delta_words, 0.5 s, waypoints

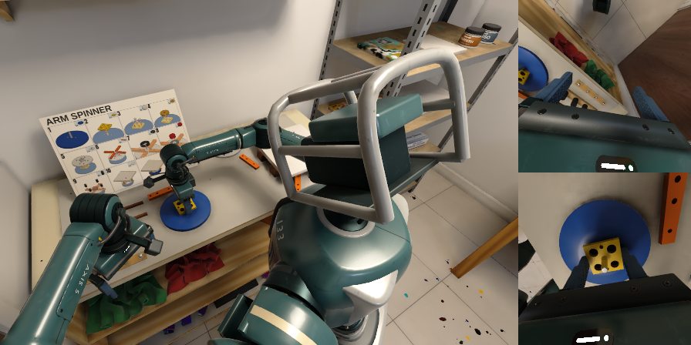R -213 725 558, 0 100 -1, -56 1 83, 58. L -249 584 266, 0 100 0, -45 0 -89, 110. Base. Camera 771, 4 71 70, 100 -5 0

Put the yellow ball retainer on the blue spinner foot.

R down 6 tipaway 0 close 9 L right 0
